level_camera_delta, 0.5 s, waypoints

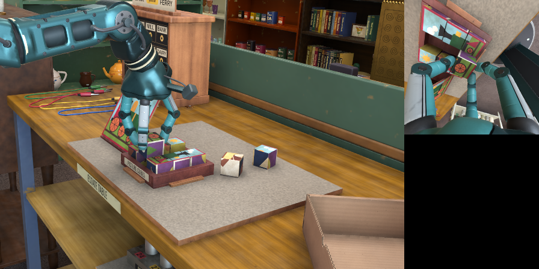R -101 317 880, -6 99 8, -83 -1 -56, 32, tips 0 -44 153, 13 7 153, -12 7 153. Base. Camera 406, 1 33 95, 100 -4 0

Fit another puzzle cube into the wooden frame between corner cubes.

R499511503493500494485t500506499i499499499m503498499 B500500500
